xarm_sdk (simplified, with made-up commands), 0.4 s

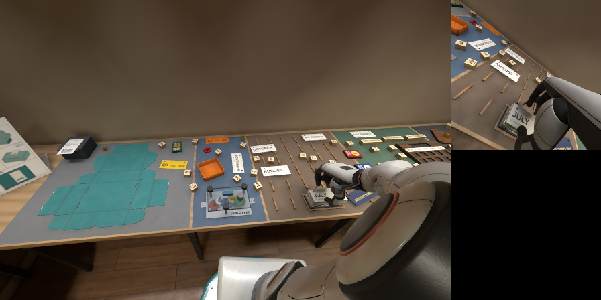R 406 -223 835, -2 -3 -100, 100 7 -2, 33, tips 21 29 162, 22 105 164, 9 62 97, -15 60 84, -32 59 76. Base. Camera 22 159 1433, 72 2 -69, 3 -100 0
arm.set_servo_cartesian([406.4, -223.2, 835.4, -178.9, 1.6, 94.2])
arm.set_gripper_position(206)
arm.move_thumb(21.3, 29.3, 161.8)
arm.move_index(22.0, 104.8, 163.6)
arm.move_middle(9.0, 62.4, 96.9)
arm.move_ring(-14.7, 60.0, 84.0)
arm.move_little(-31.7, 58.7, 76.3)
base.move(0.0, 0.0, 0.0)

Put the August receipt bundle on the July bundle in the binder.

arm.set_servo_cartesian([433.1, -206.3, 894.4, -179.8, 0.2, 94.7])
arm.set_gripper_position(212)
arm.move_thumb(22.3, 28.3, 161.8)
arm.move_index(22.1, 104.8, 163.7)
arm.move_middle(9.0, 61.7, 105.1)
arm.move_ring(-13.7, 57.0, 90.0)
arm.move_little(-30.1, 56.1, 83.5)
